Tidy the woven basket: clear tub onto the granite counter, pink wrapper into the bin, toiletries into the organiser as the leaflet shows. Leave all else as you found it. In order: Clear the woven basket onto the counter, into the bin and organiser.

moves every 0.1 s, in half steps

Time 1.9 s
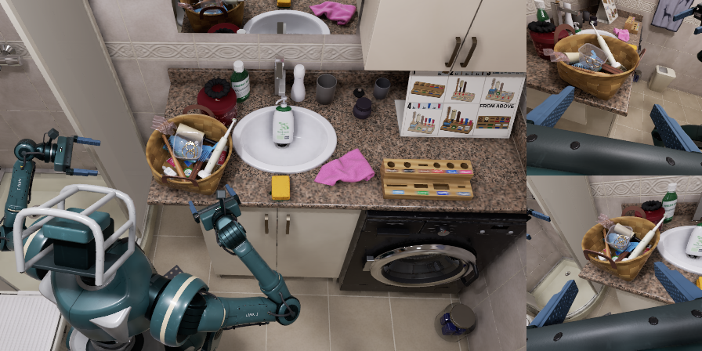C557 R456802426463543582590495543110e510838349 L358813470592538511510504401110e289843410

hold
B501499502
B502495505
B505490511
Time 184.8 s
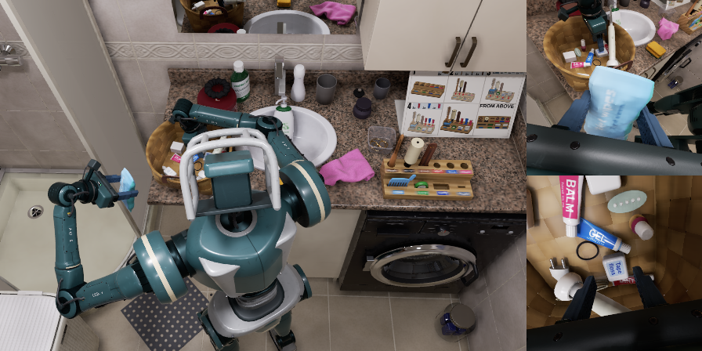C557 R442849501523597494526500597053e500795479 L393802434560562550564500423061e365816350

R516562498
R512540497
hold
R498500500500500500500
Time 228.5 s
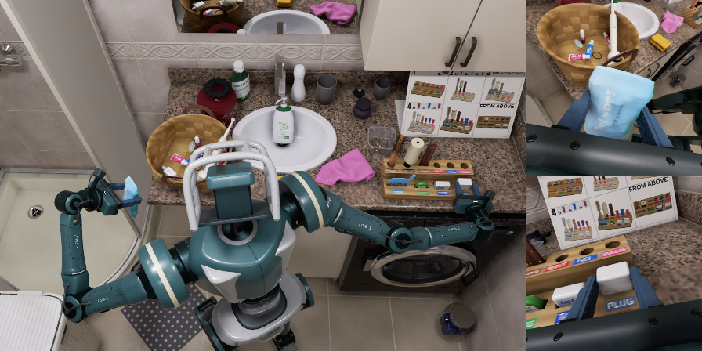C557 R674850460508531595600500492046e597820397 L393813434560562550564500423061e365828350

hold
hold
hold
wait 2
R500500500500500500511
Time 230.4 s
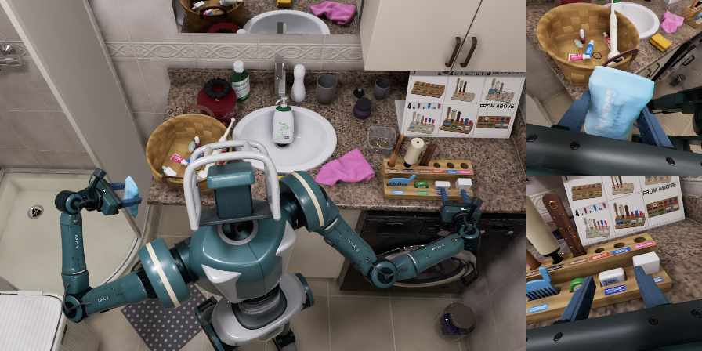C557 R655840448509533594600500491057e582826372 L393813434560562550564500423061e365828350

R392472508
R392480510
R390488509
R390494507
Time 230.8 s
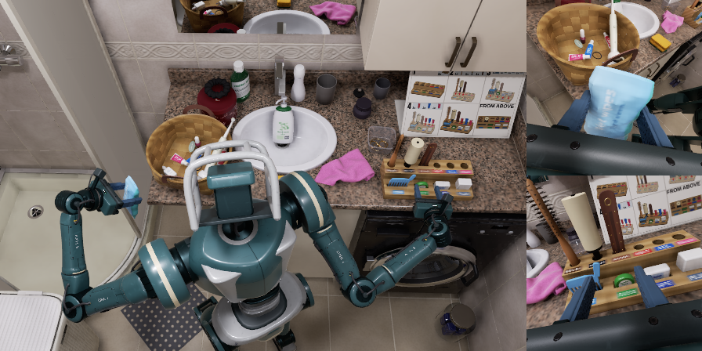C557 R632836449509532594600500490057e566830360 L393813434560562550564500423061e364828350

R390498507500498502500
R392500512e424516475
R395500518500498500500e433502474
R402498529498496500500e460476467
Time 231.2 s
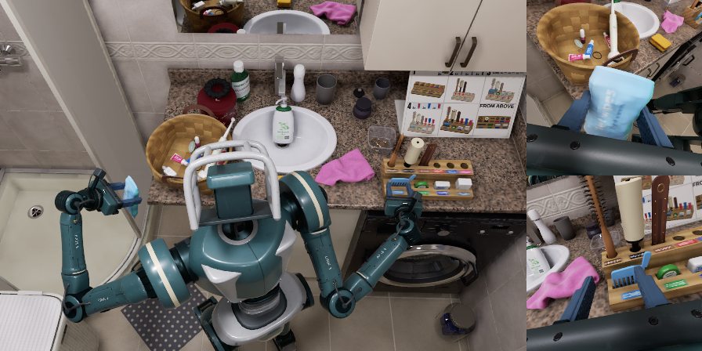C557 R609836452509532594600500491057e550832352 L393813434560562550564500423061e364828350

R407496539496492500500e481474476
R415494555496486500500e502500500
R424492568494482499500e519530530
R430490578492482501500e536546551
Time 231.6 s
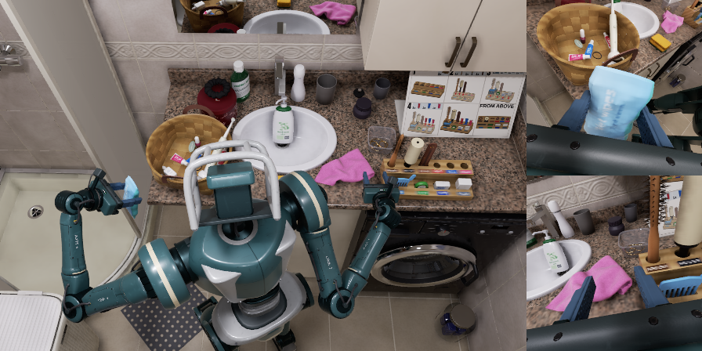C557 R591835465499536593600499501057e549831352 L393813434560562550564500423061e365828350

R434490585492482501500e558534555
R437490587492482499500e574520557
R437488587492482499500
R434488585492484499500
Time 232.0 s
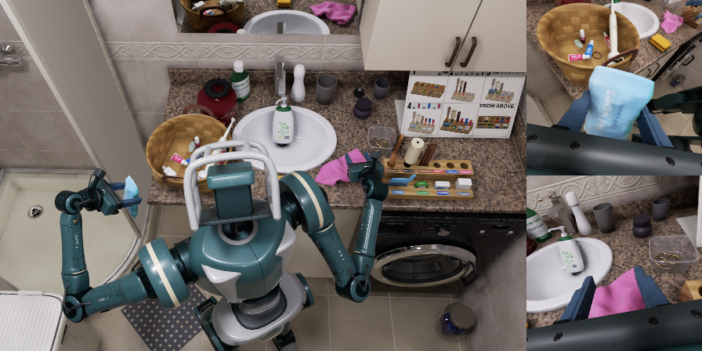C557 R577832484488542590599499514057e563837365 L393813434560562550564500423061e365828350

R430488582492482499500
R425488576492482499500
R419488569492482499500
R413488558492482499500
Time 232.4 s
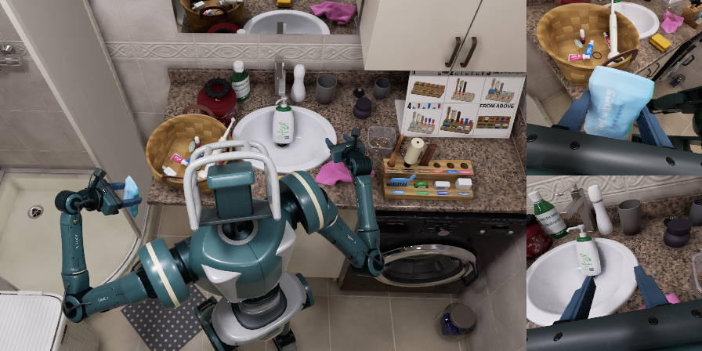C557 R560830500476547585596500527057e577839385 L393813434560562550564500423061e365828350

R408488548494478497500
R403488539494476497500
R398486532494476497500
R392486526494476497500
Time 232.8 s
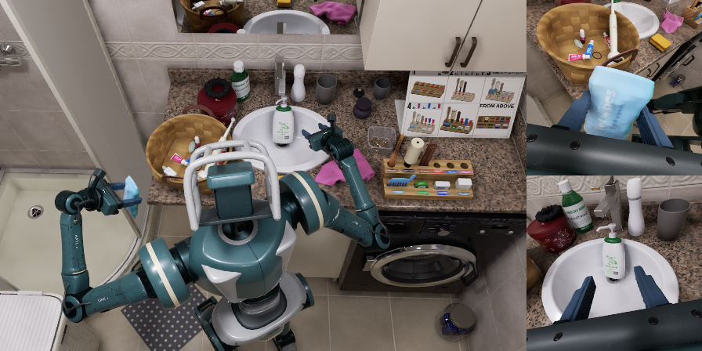C557 R538827508463551578590499543057e584838405 L393813434560562550564500423061e365828350

R389488519494476497500
R388488513494476497500
R388488507496476498500
R392490497496476496500
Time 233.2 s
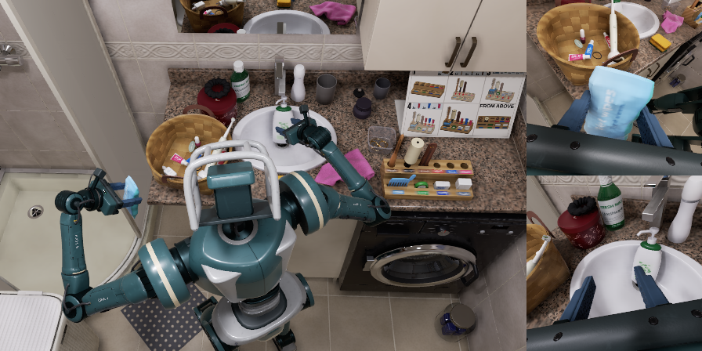C557 R513824510452555568581499558057e587833426 L393813434560562550564500423061e365828350

R392490491497474494500
R405494489498472486500
R421498487501472476500
R431498484503472472500e482444586
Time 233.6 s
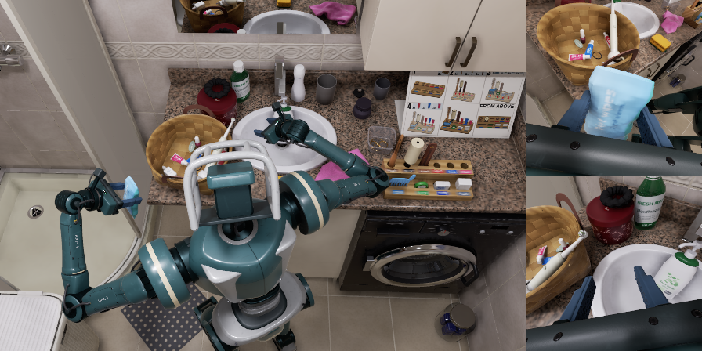C557 R494823508448562559568488573057e586821447 L393813434560562550564500423061e365828350

R432498482503470470500e456476581
R432500482503468470500e435502575
R428500481504466468500e417512575
R422500479504464464500e401512575
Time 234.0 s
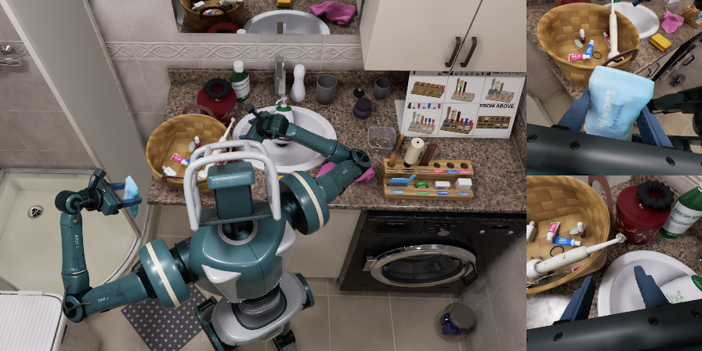C557 R479823504452573549545473585057e573819463 L394813434560562550564500423061e364828350

R418500480504462462500e389504572
R417500482506462462500e386496563
R419498483506462462500
R420498481504462462500
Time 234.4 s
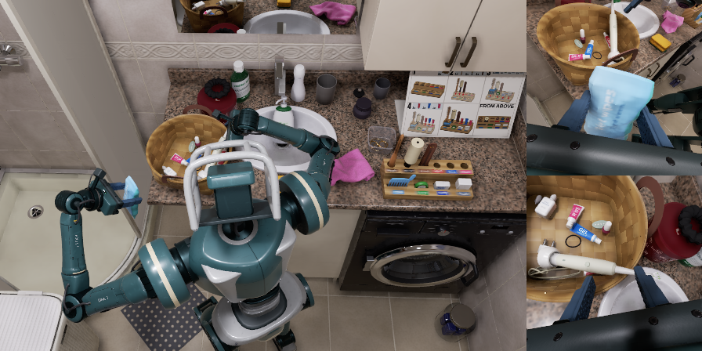C557 R461823500462584540509461591057e549818477 L393813434560562550564500423061e365828350

R418498480504462462500e400446545
R419500483504462462500e413420542
R421498485506464462500e415408534
R421498485504464462500e407418519
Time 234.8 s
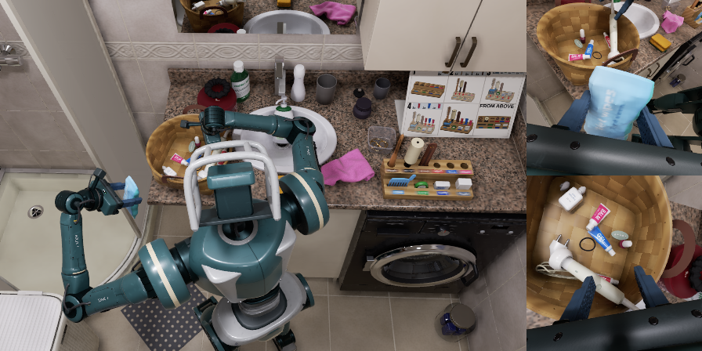C557 R444823496478591535472460587057e528803485 L394813434560562550564500423061e364828350

R421498485504462462500e401420507
R421498485504462462500e400426494
R431510488504468468500e409446485
R447532492503474476500e430478482
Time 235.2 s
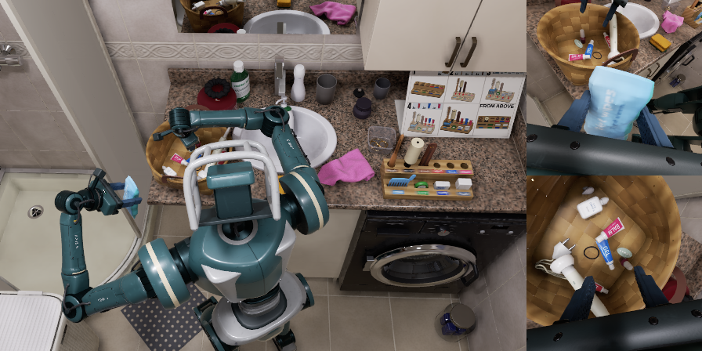C557 R428825493494594534441469575057e506788484 L393813434560562550564500423061e365828350

R468562496502484486500e461514487 Le500502500
R486590498
R498580500
R500536500
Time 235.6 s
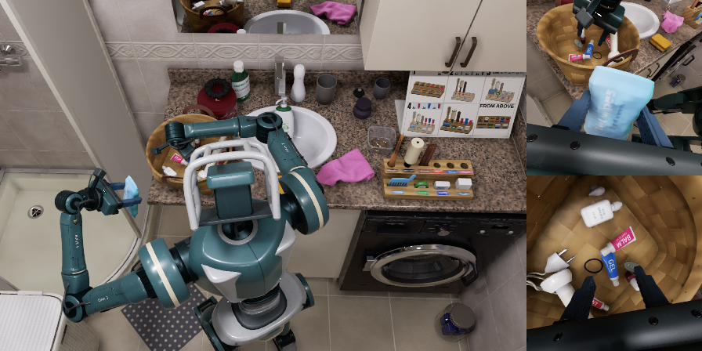C557 R425840493497594534436471572057e502793482 L393813434560562550564500423061e364828350

R500506498
hold
R500500500500500500495
R505508511493502493500
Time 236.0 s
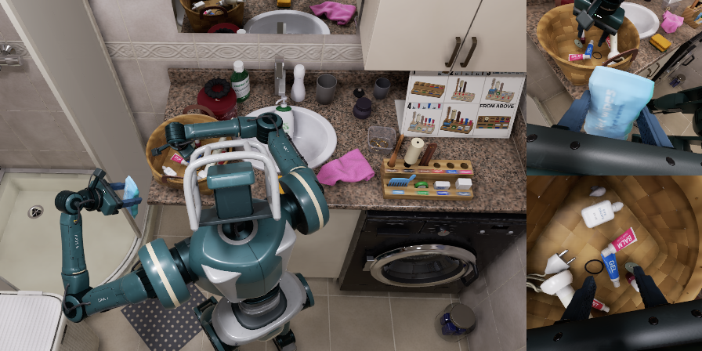C557 R425840493497594534436472572052e502794482 L393813434560562550564500423061e365828350

R511522527478504479500
R514534536469504472495
R514538536469504472500
R515540526476504481495
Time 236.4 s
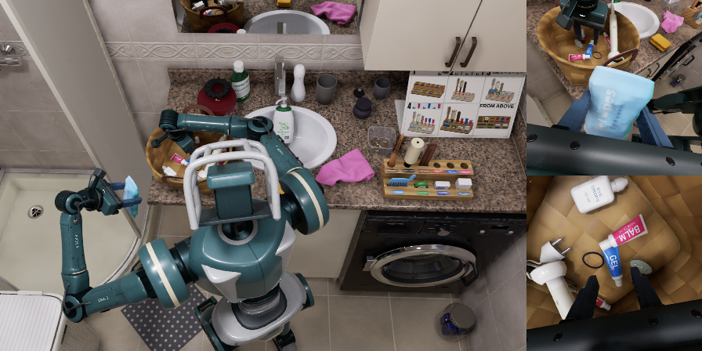C557 R428848500517598514436500577042e494794479 L393813434560562550564500423061e365828350

R512542518
R511548513498500498495
R511550509
R507538505502500500496
